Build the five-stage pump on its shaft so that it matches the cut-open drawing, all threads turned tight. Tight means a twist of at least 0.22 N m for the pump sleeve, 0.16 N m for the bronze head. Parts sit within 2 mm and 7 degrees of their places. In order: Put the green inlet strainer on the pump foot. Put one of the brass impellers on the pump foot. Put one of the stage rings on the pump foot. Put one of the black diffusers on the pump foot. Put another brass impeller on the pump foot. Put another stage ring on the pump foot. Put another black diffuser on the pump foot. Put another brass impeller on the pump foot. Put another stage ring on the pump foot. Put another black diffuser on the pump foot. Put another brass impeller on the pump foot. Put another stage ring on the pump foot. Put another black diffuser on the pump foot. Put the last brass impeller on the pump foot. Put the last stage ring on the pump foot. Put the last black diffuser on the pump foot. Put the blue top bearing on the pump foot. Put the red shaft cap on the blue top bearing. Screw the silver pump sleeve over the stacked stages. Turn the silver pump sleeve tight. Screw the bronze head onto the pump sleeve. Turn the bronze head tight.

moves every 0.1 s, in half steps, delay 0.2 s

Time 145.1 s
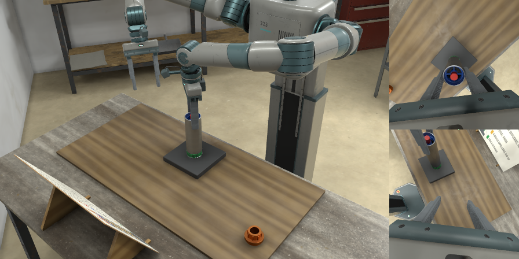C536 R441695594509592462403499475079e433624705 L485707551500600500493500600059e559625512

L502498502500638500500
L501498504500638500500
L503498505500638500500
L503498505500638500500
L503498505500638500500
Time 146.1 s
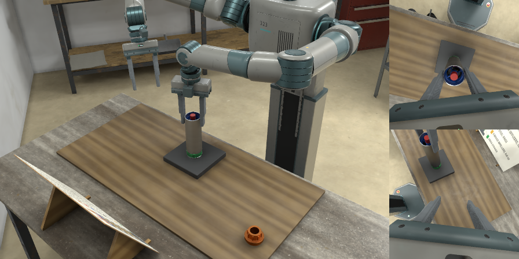C536 R441695594509592462403499475079e433624705 L484707550500600500592500461059e559634510

L505498505500638500500e498512500
L505498505500634500500
L507498505500618500500
L508498503500596500500
L508498503500562500500
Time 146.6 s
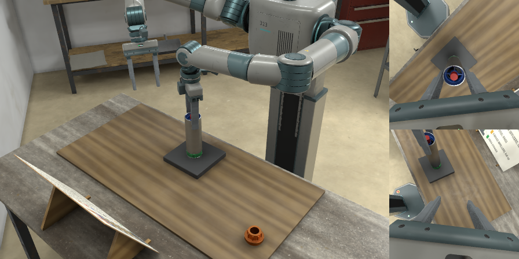C536 R441695595509592462403499475079e433624705 L484707551500600500515500401059e559637509

hold
hold
hold
hold
L508498503500500500513
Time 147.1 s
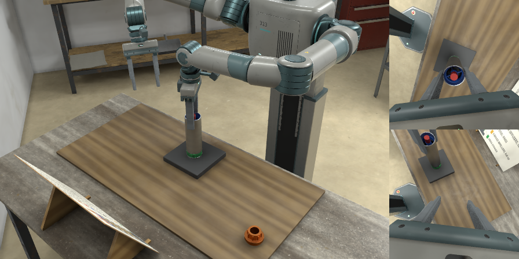C536 R441695595509592462403499475079e433624705 L484707551499600500480500402059e559639509

hold
hold
hold
L500498498500496500500
L500498500500474500500
L502498500500444500500
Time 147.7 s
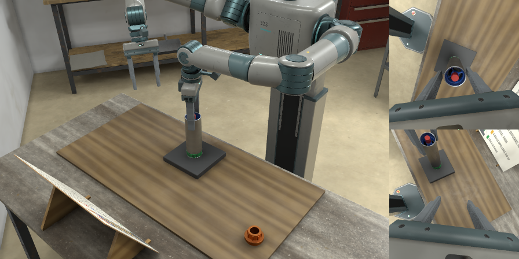C536 R441694595509592462403499475079e433624705 L485707551500600500480500402072e560639509

L504498501500410500500
L504498501500386500500
L504498499500370500500e497488504
L504498501500364500500
L504498501500362500500
